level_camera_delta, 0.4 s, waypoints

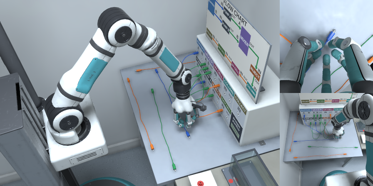R 94 1114 862, 6 97 -22, -100 7 3, 24, tips 0 -20 147, 19 -6 147, 11 16 147, -11 16 146, -19 -6 146. Camera 1170, -7 72 69, 99 10 0

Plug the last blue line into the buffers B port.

R504532480501500500501t500500500i500499501m500500501r499500501l499500501
